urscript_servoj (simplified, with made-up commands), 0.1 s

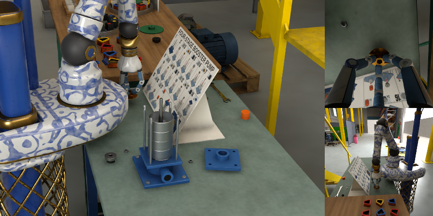R joints -23 28 10 138 -17 15 24, 317 162 56, 0 0 -100, 91 41 0, 17, tips 0 -16 147, 16 10 147, -14 7 146. Torso joints 570. Base. Camera -505 -1480 958, 45 76 -47, 87 -50 2
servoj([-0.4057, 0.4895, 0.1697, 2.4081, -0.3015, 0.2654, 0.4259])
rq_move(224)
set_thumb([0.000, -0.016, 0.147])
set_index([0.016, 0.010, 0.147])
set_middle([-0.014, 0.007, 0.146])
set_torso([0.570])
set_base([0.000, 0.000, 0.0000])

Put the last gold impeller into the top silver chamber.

servoj([-0.2912, 0.3271, 0.2650, 2.4339, -0.2117, 0.4036, 0.3602])
rq_move(251)
set_thumb([0.000, -0.007, 0.143])
set_index([0.004, 0.002, 0.141])
set_middle([-0.005, 0.003, 0.141])
